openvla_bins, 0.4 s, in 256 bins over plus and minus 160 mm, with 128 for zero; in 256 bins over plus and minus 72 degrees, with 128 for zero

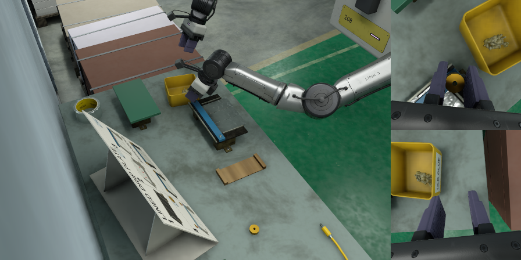R -34 -321 1416, -37 81 45, -45 -58 67, 36. L -7 -127 1285, -44 45 78, 41 -66 62, 26. Base. Camera 1806, -1 -69 -72

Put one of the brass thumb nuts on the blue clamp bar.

128 128 128 128 128 128 98 128 134 133 128 128 128 0 128 128 128
